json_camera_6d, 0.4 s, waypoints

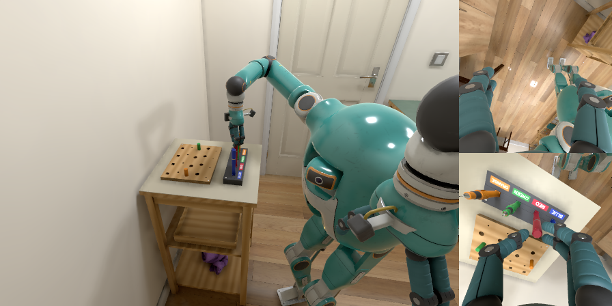R 25 -51 1006, 0 84 55, 36 51 -78, 20, tips 0 -19 145, 12 18 146, -12 18 147. L 206 163 333, 1 83 56, -26 -54 80, 126, tips 0 75 145, 12 -74 147, -12 -74 147. Base. Camera 1525, -1 -83 -55
{"right": {"position": [0.025, -0.051, 1.006], "rotation": [0.935, -0.199, 0.295, 0.356, 0.512, -0.782], "gripper": 0.020, "thumb": [0.000, -0.019, 0.145], "index": [0.012, 0.018, 0.146], "middle": [-0.012, 0.018, 0.147]}, "left": {"position": [0.206, 0.163, 0.333], "rotation": [-0.966, 0.148, -0.210, -0.257, -0.535, 0.805], "gripper": 0.126, "thumb": [0.000, 0.075, 0.145], "index": [0.012, -0.074, 0.147], "middle": [-0.012, -0.074, 0.147]}, "base": [0.000, 0.000, 0.000]}

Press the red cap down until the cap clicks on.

{"right": {"position": [0.025, -0.049, 1.008], "rotation": [0.935, -0.199, 0.295, 0.356, 0.512, -0.782], "gripper": 0.011, "thumb": [0.000, -0.014, 0.145], "index": [0.012, 0.014, 0.146], "middle": [-0.012, 0.013, 0.147]}, "left": {"position": [0.206, 0.163, 0.333], "rotation": [-0.966, 0.149, -0.210, -0.257, -0.535, 0.805], "gripper": 0.126, "thumb": [0.000, 0.075, 0.145], "index": [0.012, -0.074, 0.147], "middle": [-0.012, -0.074, 0.147]}, "base": [0.000, 0.000, 0.000]}
